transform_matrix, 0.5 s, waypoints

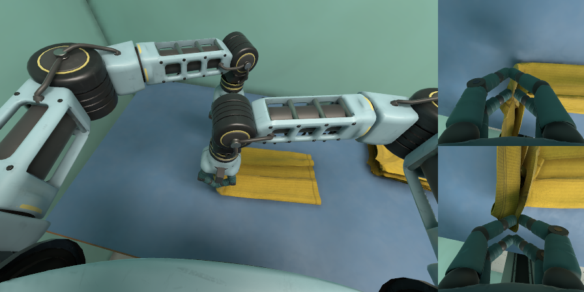R 321 36 148, 0 14 -99, 0 -99 -14, 0, tips 18 2 128, 19 17 129, -19 7 128, -19 -2 128. L 519 33 145, 0 14 -99, 0 -99 -14, 0, tips 19 1 131, 19 -7 132, -19 -5 128, -19 11 128. Base. Head 6 56. Camera 125 7 587, 55 5 -83, 10 -100 0
right matrix: 1.000 0.003 0.004 0.321 0.002 -0.990 0.144 0.036 0.004 -0.144 -0.990 0.148; gripper: 0.000; thumb: 0.018 0.002 0.128; index: 0.019 0.017 0.129; middle: -0.019 0.007 0.128; ring: -0.019 -0.002 0.128
left matrix: 1.000 0.002 0.000 0.519 0.002 -0.990 0.138 0.033 0.000 -0.138 -0.990 0.145; gripper: 0.000; thumb: 0.019 0.001 0.131; index: 0.019 -0.007 0.132; middle: -0.019 -0.005 0.128; ring: -0.019 0.011 0.128
base: 0.000 0.000 0.000
head: 0.097 0.978

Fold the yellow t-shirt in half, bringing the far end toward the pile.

right matrix: 1.000 0.002 0.002 0.320 0.001 -0.983 0.183 -0.008 0.003 -0.183 -0.983 0.182; thumb: 0.018 0.026 0.110; index: 0.019 -0.022 0.103; middle: -0.019 -0.029 0.099; ring: -0.019 0.034 0.096
left matrix: 1.000 0.003 -0.001 0.518 0.003 -0.983 0.183 -0.010 0.000 -0.183 -0.983 0.179; thumb: 0.019 -0.030 0.107; index: 0.019 0.037 0.092; middle: -0.019 0.030 0.099; ring: -0.019 -0.025 0.101
